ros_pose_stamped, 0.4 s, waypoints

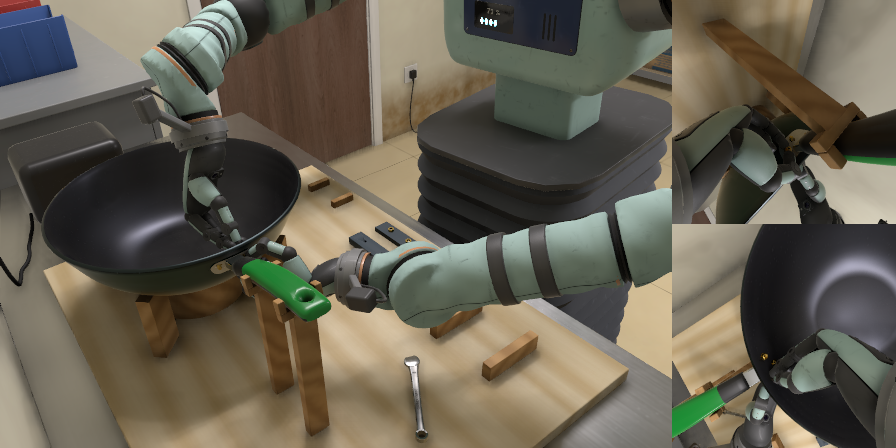R 577 -18 1018, 1 89 -46, 26 -45 -86, 0, tips 11 39 103, 18 41 105, 3 40 104. L 577 -5 1005, 41 -73 55, -34 44 83, 0, tips 15 -28 90, 16 -45 91, 5 -36 62. Base. Camera 831 484 1397, -52 -65 -56, -75 66 -7
right_pose: {position: {x: 0.5773, y: -0.0177, z: 1.0177}, orientation: {x: -0.848, y: -0.109, z: -0.069, w: 0.514}}
right_gripper: {position: 0.0000}
right_thumb: {thumb_x: 0.0110, thumb_y: 0.0394, thumb_z: 0.1028}
right_index: {index_x: 0.0180, index_y: 0.0411, index_z: 0.1046}
right_middle: {middle_x: 0.0032, middle_y: 0.0403, middle_z: 0.1039}
left_pose: {position: {x: 0.5775, y: -0.0050, z: 1.0049}, orientation: {x: 0.464, y: 0.101, z: 0.255, w: 0.842}}
left_gripper: {position: 0.0003}
left_thumb: {thumb_x: 0.0149, thumb_y: -0.0278, thumb_z: 0.0905}
left_index: {index_x: 0.0158, index_y: -0.0449, index_z: 0.0912}
left_middle: {middle_x: 0.0052, middle_y: -0.0364, middle_z: 0.0616}
base: {forward: 0.0000, left: 0.0000, turn_left: 0.000}

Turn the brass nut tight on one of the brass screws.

right_pose: {position: {x: 0.5776, y: -0.0166, z: 1.0158}, orientation: {x: -0.849, y: -0.109, z: -0.069, w: 0.513}}
right_thumb: {thumb_x: 0.0141, thumb_y: 0.0513, thumb_z: 0.0977}
right_index: {index_x: 0.0164, index_y: 0.0324, index_z: 0.1011}
right_middle: {middle_x: 0.0037, middle_y: 0.0380, middle_z: 0.1032}
left_pose: {position: {x: 0.5773, y: -0.0028, z: 1.0043}, orientation: {x: 0.385, y: -0.135, z: 0.475, w: 0.780}}
left_gripper: {position: 0.0000}
left_thumb: {thumb_x: 0.0159, thumb_y: -0.0368, thumb_z: 0.0865}
left_index: {index_x: 0.0177, index_y: -0.0373, index_z: 0.0864}
left_middle: {middle_x: 0.0052, middle_y: -0.0365, middle_z: 0.0564}
